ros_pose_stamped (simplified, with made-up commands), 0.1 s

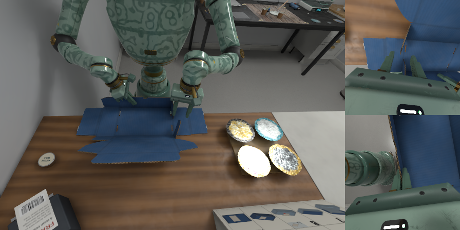R 358 -65 847, -3 46 -89, 100 7 0, 3. L 467 147 914, 13 -10 -99, -8 -99 9, 44. Base. Camera 854 72 1395, -61 7 -79, 0 100 8
right_pose: {position: {x: 0.3576, y: -0.0646, z: 0.8467}, orientation: {x: -0.663, y: -0.709, z: -0.164, w: 0.173}}
right_gripper: {position: 0.0025}
left_pose: {position: {x: 0.4669, y: 0.1468, z: 0.9140}, orientation: {x: 0.996, y: -0.036, z: 0.065, w: 0.048}}
left_gripper: {position: 0.0436}
base: {forward: 0.0000, left: 0.0000, turn_left: 0.000}

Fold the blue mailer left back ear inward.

right_pose: {position: {x: 0.3575, y: -0.0649, z: 0.8463}, orientation: {x: -0.663, y: -0.710, z: -0.160, w: 0.172}}
right_gripper: {position: 0.0000}
left_pose: {position: {x: 0.4669, y: 0.1469, z: 0.9141}, orientation: {x: 0.996, y: -0.038, z: 0.062, w: 0.048}}
base: {forward: 0.0000, left: -0.0001, turn_left: -0.001}
